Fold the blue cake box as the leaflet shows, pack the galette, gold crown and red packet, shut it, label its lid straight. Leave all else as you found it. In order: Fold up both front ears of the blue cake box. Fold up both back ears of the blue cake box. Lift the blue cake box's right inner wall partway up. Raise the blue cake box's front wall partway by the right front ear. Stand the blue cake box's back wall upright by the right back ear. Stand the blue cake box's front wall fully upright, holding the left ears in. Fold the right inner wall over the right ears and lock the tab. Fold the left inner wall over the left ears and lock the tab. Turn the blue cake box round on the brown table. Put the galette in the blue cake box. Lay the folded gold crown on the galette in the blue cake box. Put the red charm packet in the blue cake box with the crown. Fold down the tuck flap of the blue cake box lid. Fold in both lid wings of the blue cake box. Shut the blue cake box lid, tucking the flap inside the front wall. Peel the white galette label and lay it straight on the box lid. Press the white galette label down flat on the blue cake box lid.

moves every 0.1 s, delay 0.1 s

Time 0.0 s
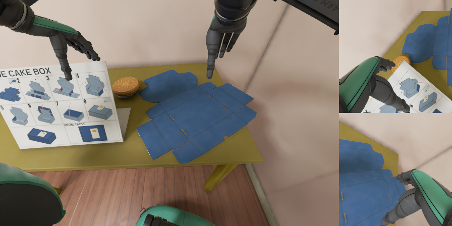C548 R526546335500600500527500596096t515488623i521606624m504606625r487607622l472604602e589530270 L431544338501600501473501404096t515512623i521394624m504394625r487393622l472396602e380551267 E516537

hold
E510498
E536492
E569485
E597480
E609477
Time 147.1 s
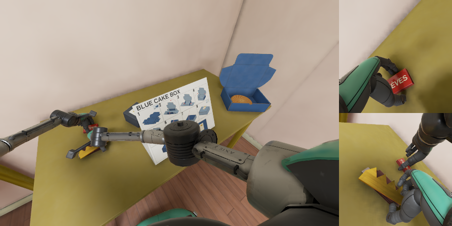C545 R410646333493600507428490568030t516516607i516578608m506544574r490540566l479539560e510572293 L388645362501600501534501406062t515491625i523415625m506414625r490460566l479461560e400562261 E482542

Rt501505499i501495500 Lt500495500i500505500m500505500
hold
R500500500t501504500i501495500 Lt500496500i500505500m500505500
Rt500503500i500495500 Lt500496500i500505500m500505500
Ri499500500 Lt500496500i500505500m500505500
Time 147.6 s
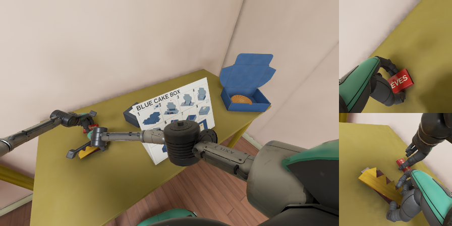C545 R410646333493600507428490568023t517521606i517573608m506544574r490540566l479539560e510572293 L388645362501600501534501406052t515487625i523420625m506419625r490460566l479461560e400562261 E482542

Rt499499500i500498499 Lt500496500i500505500m500505500
Rt500502499i501495498m500500498r500500498l500500498 Lt500496500i500505500m500504500
Rm500500497r500500497l501500497 Lt500500499i500505500m500505500
Rt500504499i501493498m500500497r500500497 Lt500497500i500501500m500501500
Rt500505499i501493498m500500497r500500497l501501497 Lt501492499i500502499m500501499r500500499l500500499
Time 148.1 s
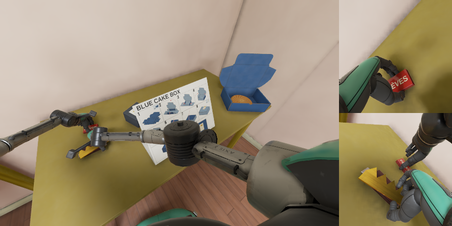C545 R410646333493600507428490568022t516521606i517572608m506544572r490540564l479539558e510572293 L388645362501600501534501406042t515484625i523426626m506426625r490460566l479461560e400562261 E482542

Ri501492498m500500497r500500497 Lt501486498i500503499m500502499r500500497l501500497
Rt501506499m500500497r500500497l500500498 Lt501487498i500505499m500504499
Rm500500497r500500497l500500498 Lt500488498i499507499m500507499r500500497
R500499499m500500497l500500498 Li499508499r500500497l501500498
R501494499m500500497r500501497l500501498 L500494500l500500498
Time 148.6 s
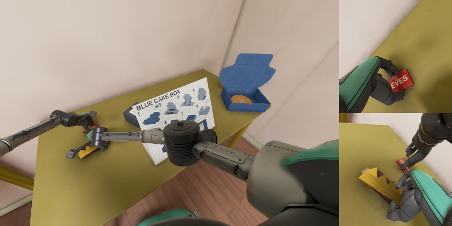C545 R410646333493600507428490568022t516521606i517572608m506544568r490540560l479540554e510572293 L388645362501600501534501406040t515481624i524426625m506426625r490460563l479461557e400562261 E482542

R501488499 L500487500t501488498r500500497l500500498
R500482500500500500500i501491496m500501497l500501498 L500482500r500500497l500500498e491488497
R500480501t500505499i501495499r500501499 L502481499e491487497
R500478500l500501499 L501478499r500499498l500499498
R500479500t500500501i500498502m500499511r500499509l501498508 L500479500
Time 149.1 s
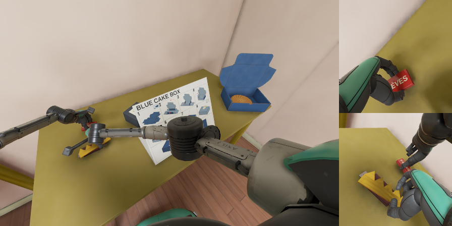C545 R410640333493600507428490568012t517527605i518564605m506545563r490541557l478541551e512571297 L388639362501600501534501406040t515481624i524427625m506426625r490460559l479461554e396558259 E482542

Rt501501501i500498502
Rt500503501i500497502 Lr500499498l500499499
R500500500t500504501i500496501
Rt500505500i500495500l500500501
Rt500504500i500495500 Lm500506498r499498499l500499499
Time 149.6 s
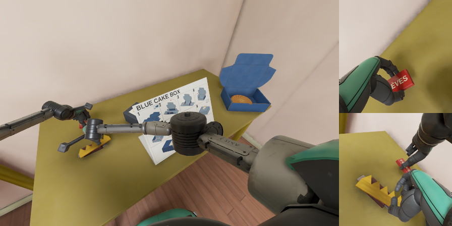C545 R410635333493600507428490568005t517531607i518560608m506543574r490540566l479539559e514569299 L388634362501600501534501406040t515481624i524427625m506426625r490459556l478459552e394555258 E482542

Ri501495500
Rt500503500i501495500
Ri501495500
Rt500503500
R503501502t500495500i499510500
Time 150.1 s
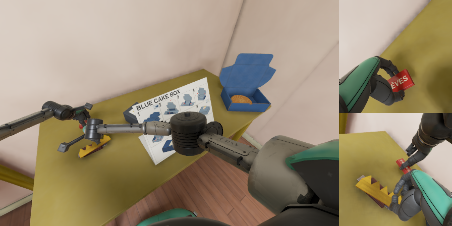C545 R410635333493600507428490568000t518536607i519552608m506543574r490540566l479539560e514569299 L388634362501600501534501406040t515481624i524427625m506426625r490457556l478458551e394555258 E482542

R507503506500501500500t500489500i498517499
R510505510t499485500i497518499
R509505510500501500500t497484500i497517499
R508506508t498490500
R507507506t499494500
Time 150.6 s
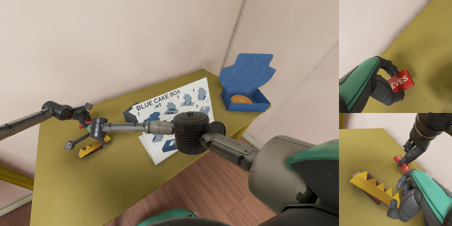C545 R413636336493600507428490569020t516522607i517571608m506544574r490540566l479539560e516570300 L388634362501600501534501406040t515481624i524427625m506426625r490457556l478458551e394555258 E482542

R505509504
R502510502
R501510501
R500510500
R500511500
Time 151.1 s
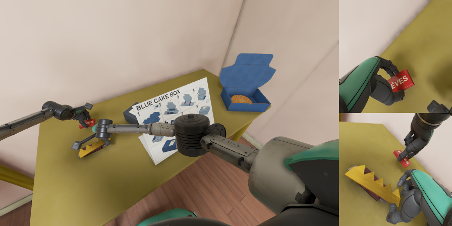C545 R415641338493600507428491569029t516517607i516577607m506544574r490540566l479539560e516572299 L388634362501600501534501406040t515481624i524427625m506426625r490457556l478458551e394555258 E482542

R500512500
R500509500
hold
hold
hold
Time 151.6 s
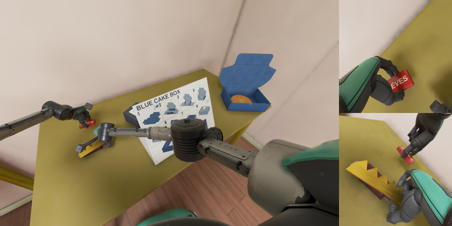C545 R415646338493600507429491569029t516517607i516577607m506544574r490540566l479539560e514573296 L388634362501600501534501406040t515481624i524427625m506426625r490457556l478458551e395555258 E482542

hold
hold
R501499500
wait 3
R499500499t501505499i500495500
R498501498
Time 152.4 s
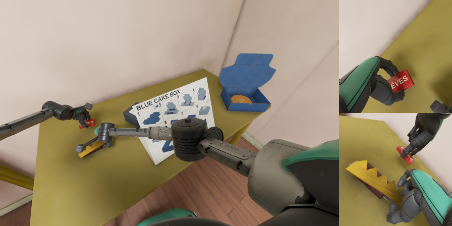C545 R415646338493600507429490569029t516517607i516577607m506544574r490540566l479539560e515573297 L388634362501600501534501406040t515481624i524427625m506426625r490457556l478458551e394555258 E482542

hold
Rt501503500i501495500
R500500500
Ri500495500
Rt500501500i500496500
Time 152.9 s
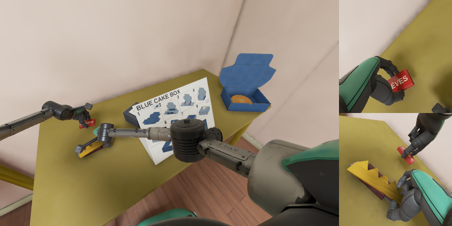C545 R415646338493600507429490569019t517522606i517570607m506544574r490540566l479539560e514573296 L388634362501600501534501406040t515481624i524427625m506426625r490457556l478458551e395555258 E482542

R500499499t500503500i500495500
R500494499t499500500i500499500
R500489500t500502499i500498499m500500499r500500499l500500499
R500486501500501500500t500504499i501496498m500500497r500500497l500500497
R500484501t501505499i501495498l501500497
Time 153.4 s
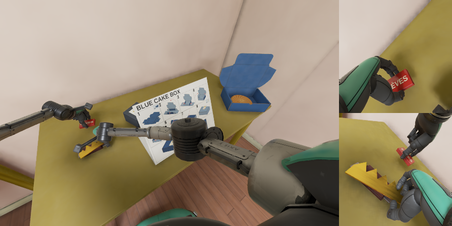C545 R415644338493600507429490569017t517523606i517567608m506544574r490540566l479539560e515573297 L388634362501600501534501406040t515481624i524427625m506426625r490457556l478458551e395555258 E482542

R500480500t501506499i501493498m500500497r500500497e506491510
R500478499m500500497r500500497l501501497
R501485500t500506498m500500497
Rm500500497r500500497l500500498
Rm500500497r500500497l500500498
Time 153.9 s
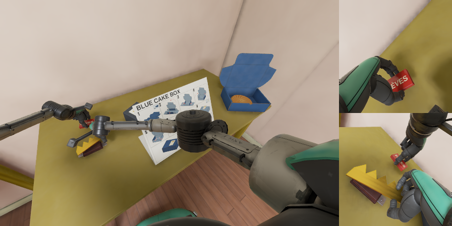C545 R415635338493600507429490570014t517525607i517566608m506544569r491540561l480540555e518569301 L388633362501600501534501406040t515481624i524427625m506426625r490457556l478458551e394555258 E482542

hold
R500496499i501493497m500500497r499501498l500501498 L500496500
R500481499 L500481500
R502464500 L500465500
R509455499m500501498r500501499l500501499 L500460501t502488498
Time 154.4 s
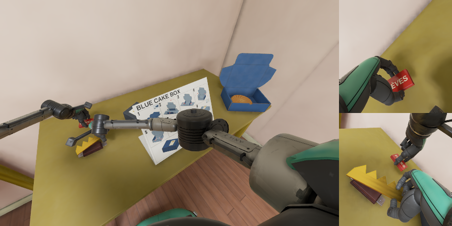C545 R415632338493600507429490570014t517526606i517566608m506544565r490540558l479540552e518568302 L388631362501600501534501406040t515482624i524427625m506426625r490457556l478458551e394554257 E482542

R516454497500501501500e523484519 L500464503501499500500
R523454497 L500468506
R527454497500501501500r500501499l500501499 L500471507502499501500
R529455496500502501500 L500472508
R529454496 L500473507502499500500e500488503
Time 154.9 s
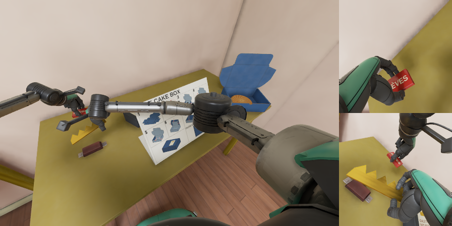C545 R424608337492599508430489571014t517526606i517566608m506545563r490541557l478542551e531561311 L388612364501600503535503406040t516482624i524427625m506427625r490457556l478458551e390547256 E482542

R529454496500502500500 L500472507502499500500e500487503
R529454496500502500500 L500472507502499500500
R529454496500502500500e525481508 L500473507
R528453497500501501500e524479507 L499472508502499501500
R528454496500501501500e523480505 L499473507502499501500
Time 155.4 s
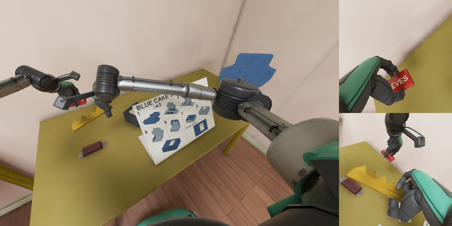C545 R439584335490599509433487573014t517526606i517566608m506545563r490542556l478542551e546553317 L388598368500600507536506407040t516482624i524427625m506427625r490457556l478458551e390541257 E482542

R527457496500502500500 L500474507502499500500
R517471497 L500483504
R506490499 L500494501
Lt500488498i500506499
R500500501
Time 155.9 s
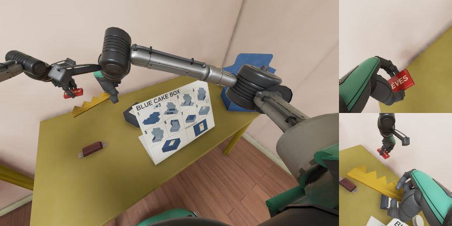C545 R449568334489599510434485574014t517526606i517566608m506545563r490542556l478542551e553546318 L387588371500600509538508408040t516482624i524427625m506427625r490457556l478458551e391538259 E482542

hold
L501499500
hold
hold
hold
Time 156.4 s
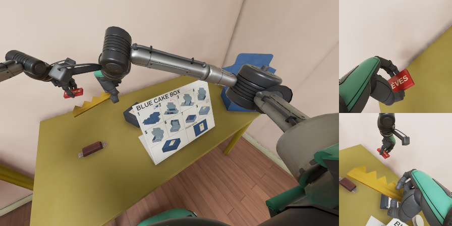C545 R449568334490599510434486574014t517526606i517566608m506545563r490542556l478542551e554546318 L388588371500600509538508408040t516482624i524427625m506427625r490457556l478458551e391538258 E482542

hold
B502496498
R501499499 B504490496
B508482493
L503500502500500501500 B511474490
B514467486
B517460484
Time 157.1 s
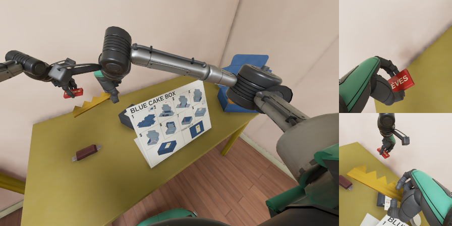C545 R450568334490599510434486574014t517526606i517566608m506545563r490542556l478542551e554546319 L388588371500600509538509408040t516482624i524427625m506427625r490457556l478458551e392538259 E482542

B520455481
B522449479
R501500501 B523444477
L502499501 B525440476
B526437474
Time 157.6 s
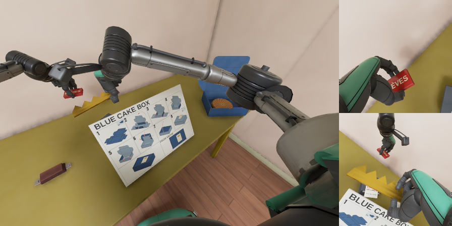C545 R449568334490599510434486574014t517526606i517566608m506545563r490542556l478542551e554546319 L388589371499600509538509408040t516482624i524427625m506427625r490457556l478458551e392538258 E482542

B527435473
B528433473
B528432473
B528432472
B528433472
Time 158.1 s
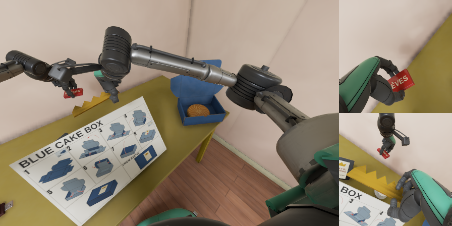C545 R449568334490599510434486574014t517526606i517566608m506545563r490542556l478542551e554546318 L388588371499600509538509408040t516482624i524427625m506427625r490457556l478458551e392538258 E482542

B527436473
B525439475
B524442477
B523446479
B521452480
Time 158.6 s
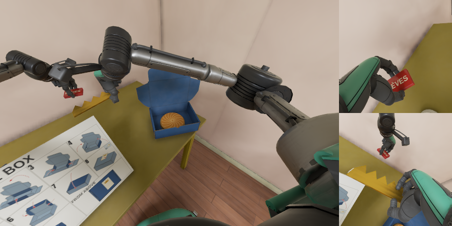C545 R449568334490599510434486574014t517526606i517566608m506545563r490542556l478542551e553546318 L387588371499600509538509408040t516482624i524427625m506427625r490457556l478458551e391538258 E482542

B518458482
B515464485
B512471488
B509479491
B506486494
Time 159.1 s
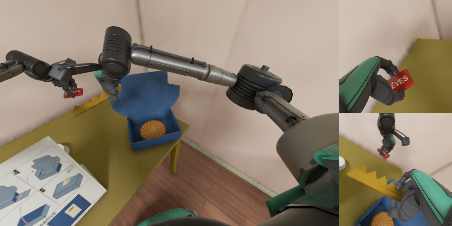C545 R449568334489599509434486574014t517526606i517566608m506545563r490542556l478542551e553546318 L387588371499600509538509408040t516482624i524427625m506427625r490457556l478458551e391538258 E482542

B503493497
hold
hold
hold
hold
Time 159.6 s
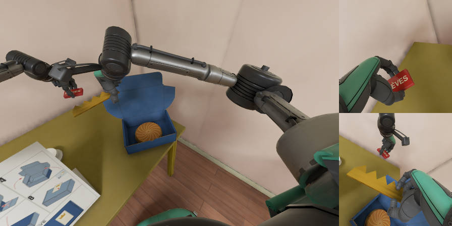C545 R449568334490599510434486574014t517526606i517566608m506545563r490542556l478542551e554546318 L387588371499600509538509408040t516482624i524427625m506427625r490457556l478458551e391538258 E482542

hold
hold
hold
hold
R512521507499504501500 L505501484
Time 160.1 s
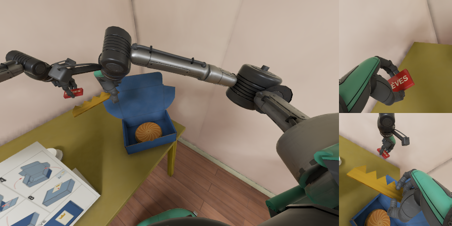C545 R449568334490599510434486574014t517526606i517566608m506545563r490542556l478542551e553546318 L387588371499600509538509408040t516482624i524427625m506427625r490457556l478458551e391538258 E482542

R525542516498508502500 L510503468499501500500
R532553519497509503500 L512504460498501500500
R532552519497509503500 L513504461
R531553519497509503500e531519488 L513505461498501499500
R530552519497509503500 L513505461498501499500
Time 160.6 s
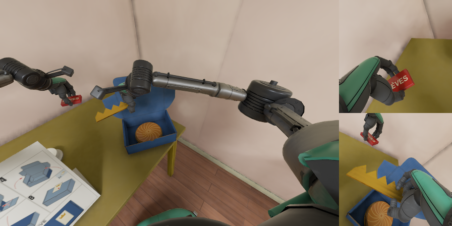C545 R460587341487599507444487582014t517527606i517566608m506545563r490542556l478542551e566556315 L392590357499600508537508407040t516482624i524427625m506427625r490457556l478458551e383538246 E482542

R530552520497509503500 L515506464498501499500e489497475
R531552519497510502500 L518507467498501499500
R529551519497509502500 L521508471498501499500
R525547519498508502500 L524509475498501500500
R515542519499505502500e502510493 L528511480497501500500
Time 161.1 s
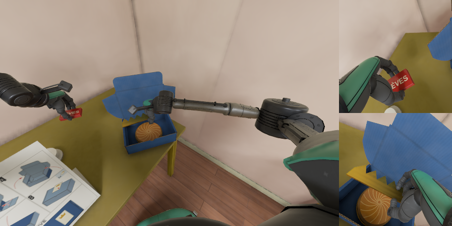C545 R476614351483599504459490591014t517527606i517566608m506545563r490542556l478542551e578565308 L400593339500600506535506407040t516482624i524427625m506427625r490457556l478458551e377538233 E482542

R504535518499503501500 L531512484
R498532515 L534513489498501499500
R497532510 L536515491498501499500
R498530505 L537514491498501499500t499488498i499507499
R499528502 L535512492498501500500
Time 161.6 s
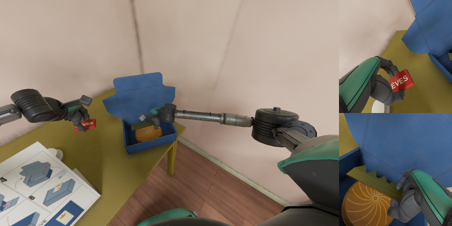C545 R479635360482598503464491593014t517527606i517566608m506545563r490542556l478542551e575571306 L417600331500600502534502406040t516482624i524427625m506427625r490457556l478458551e378540235 E482542

R501521500 L523508495499501500500
R500514499
R500506499
R500502499
hold
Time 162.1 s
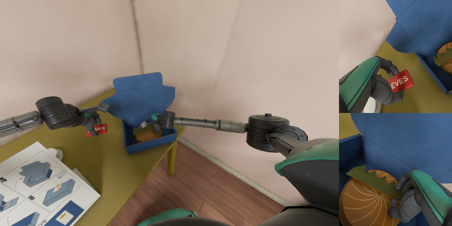C545 R478644361482598503464491593014t517527606i517566608m506545563r490542556l478542551e572576304 L427604328501600501533501406040t514482624i524427625m506426625r490457556l478458551e380542239 E482542

L500500500
Lt502488498
Rt499503499r499501499
hold
L501500501
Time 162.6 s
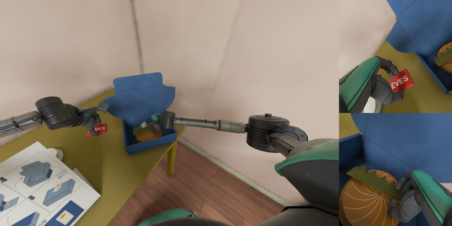C545 R479645360482598503464491593014t517527606i517566608m506545563r490542556l478542551e573576304 L427604328501600501533501406040t515482624i524427625m506427625r490457556l478458551e380542239 E482542

hold
hold
hold
R500500500t500502500i501496499
Rt500500499i500499500
Rt500499500i500501500
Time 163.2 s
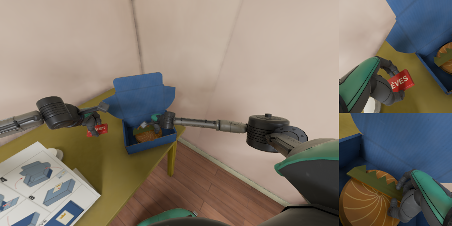C545 R479644360482598503464491593014t517527606i517567608m506545563r489543555l478542551e573576304 L427604329501600501533501406040t515482624i524427625m506427625r490457556l478458551e380543239 E482542

R500499500t500498500i500501499
R500493500t500497500i500502499
R500486500t500496501i500502500e504492504
R500474499t499495500i499506500m500499504r500499504l500498503e508488506
R502464497t499497500m500498507l500499503e511486505 Le500496501
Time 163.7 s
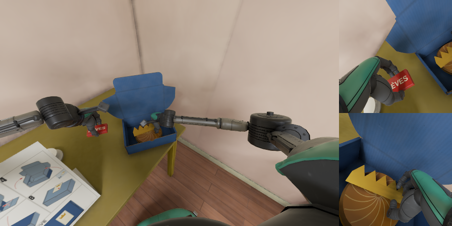C545 R479641360482598503464491593019t517523606i517570608m506545563r489543556l478542551e573574305 L427604329501600501533501406040t515482624i524427625m506427625r490457556l478458551e380542239 E482542

R504459496m500499508r500498507l501498506e514484503
R509460498500499501500i500500499m500500506r500499504l501500504e517482502 L503499501
R524469504500498503500i500499500m500501504l500500503 L516505505
R540477511500496504500m500500503r500500502l500500502 L531511510
R551483515499495505500m500500502 L540513514
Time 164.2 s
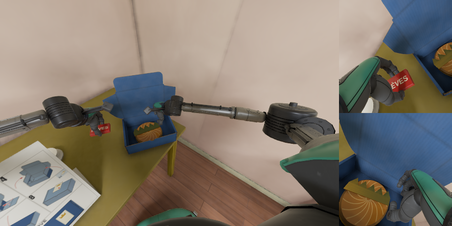C545 R486622361480598503463489592023t516521606i516573608m506544573r490541563l478540557e583566306 L431605330501600501533501406040t515482624i524427625m506427625r490457556l478458551e381542242 E482542

R555485517499495506500r500500502 L542513515
R556485517500496506500r500500502l501500501 L541513514e525509533
R555485516500496506500 L539513513e526507531
R555485516500495506500l500499501 L539513513e528508529
R555486516499495505500l500499501 L540514513e530512527
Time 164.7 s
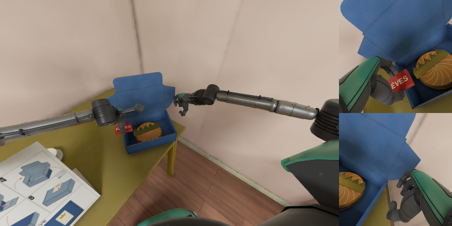C545 R514614369470595501457485589023t516521606i516573608m506543574r490540565l479540559e603554296 L452613338501600501533500406040t515482624i524427626m506427625r490457556l478458551e393547259 E482542

R556485517500495506500 L540513514e531511525
R552487515500496506500 L539514514e533511523
R533491509 L539513514e534510521
R511496502 L537512512e533509517
L523508507
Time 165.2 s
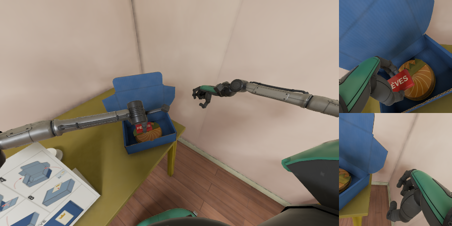C545 R537608376462593499453481586023t516521606i516573608m506543574r490540566l478539560e611547287 L473620345501600500533500406040t515482624i524427626m506427625r490457556l478458551e409552272 E482542

R498499500500499500500
hold
hold
L500499500
hold
R499501499
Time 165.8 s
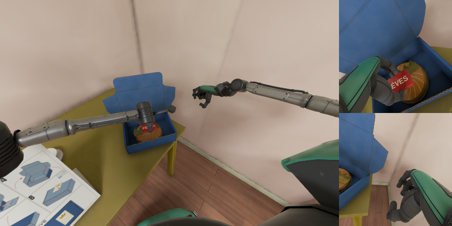C545 R537608376462593499452481586023t516521606i516573608m506543574r490540566l478539560e611547288 L477621346501600501533500406040t515482624i524427626m506427625r490457556l478458551e415554275 E482542

L500499500
hold
hold
L500513501
L500527501
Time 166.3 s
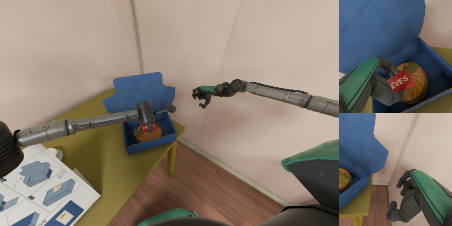C545 R537608376462593499452481586023t516521606i516573608m506543574r490540566l478539560e611547288 L477621346501600501533500406040t515482624i524427626m506427625r490457556l478458551e415554275 E482542

L500533500
L500528500501500500500
L500521500
L500514499e504504501
L500506500
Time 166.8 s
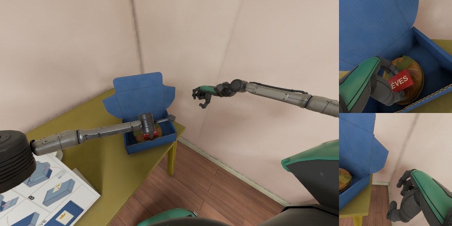C545 R537608376462593499452482586023t516521606i516573608m506543574r490540566l478539560e611547288 L477635347501600501533500406040t515482624i524427626m506427625r490457556l478458551e418561274 E482542

hold
hold
hold
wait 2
L500501499t501494499i499503499m500503499
L500502499t500499500i500501500m500501500
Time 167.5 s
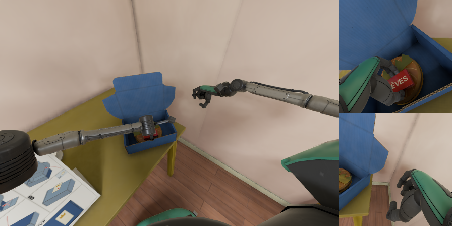C545 R537608376462593499452481586023t516521606i516573608m506543574r490540566l478539560e611547288 L477637347501600501533501406040t515482624i524427625m506427625r490457556l478458551e419561274 E482542

L500502499t500501500i500499500m500499500
L500499500t500501500i500498500m500498500
L500494500t500502500i500498500m500497500
L500486500t500502500i500497500m500497500
L500475499t500504500i500494500m500495500r500502504l500501503
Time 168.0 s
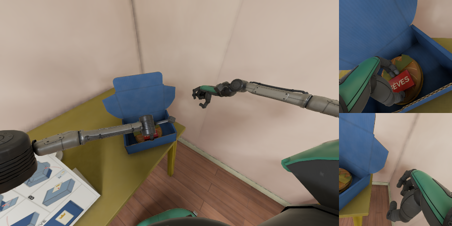C545 R537608376462593499452481586023t516521606i516573608m506543574r490540566l478539560e611547288 L477636347501600501533501406045t515485624i524424625m507424625r490457556l478458551e419561274 E482542

L499466499r500501504
L498460499m500497500r500502507l501502506e491480502
L496457498r500500504l501501503e489477501
L490455495r500500503e484477497
L485454492r500500502l500500502e479478493
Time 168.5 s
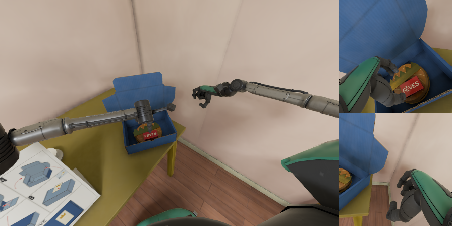C545 R537608376462593499452481586023t516521606i516573608m506543574r490540566l478539560e611547288 L476617346501600502533501406054t515488624i524419625m507419625r490459562l478460556e414553274 E482542

L481453491r500500502e478478491
L481457490r500500502e478480489
L487473494l501500501
L495490498r500501501
Lr500501501
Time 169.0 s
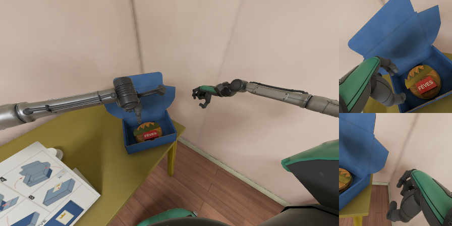C545 R537608376462593499452481586023t516521606i516573608m506543574r490540566l478539560e612547288 L468597342501600502533501406054t515488624i524419625m507419625r490459565l478460558e404543270 E482542

Ll500501501
hold
hold
L500500499
L500501499
hold
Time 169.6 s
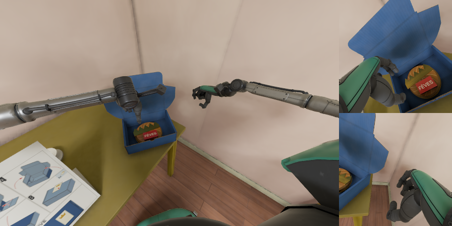C545 R537608376462593499452481586023t516521606i516573608m506543574r490540566l478539560e611547288 L468597342501600501533501406054t515488624i524419625m507419625r490460566l478461559e404543270 E482542

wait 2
Li500499500m500499500
Lt499506501i500493501m499496501r500500503l501500501
Lt499514501i498487501m499488501r499499525l501502514
Lt500520499i498480499m498480500r498474551l499490538
Lt501518498i498483498m498480500r497444551l494460546
